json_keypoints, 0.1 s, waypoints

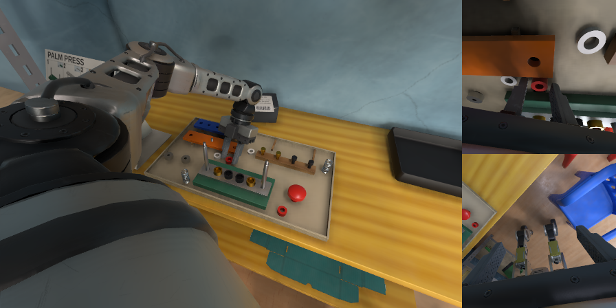R 393 -91 332, 0 0 -100, 0 -100 0, 110. L 372 450 27, -42 -12 -90, 27 -96 1, 34. Base. Head 53 45. Camera 89 65 513, 43 57 -70, 80 -60 0
{"right": {"points": [393.4, -91.2, 451.7, 393.4, -26.2, 331.7, 393.3, -156.2, 331.7]}, "left": {"points": [422.1, 463.9, 135.3, 379.2, 423.5, 27.3, 364.9, 475.5, 27.0]}, "base": [0.0, 0.0, 0.000], "head": [0.927, 0.778]}

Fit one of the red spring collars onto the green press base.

{"right": {"points": [393.5, -91.1, 451.2, 393.5, -26.1, 331.2, 393.4, -156.1, 331.2]}, "left": {"points": [422.4, 463.1, 135.4, 376.5, 432.7, 27.4, 367.3, 466.4, 27.4]}, "base": [-0.1, 0.0, 0.000], "head": [0.923, 0.778]}
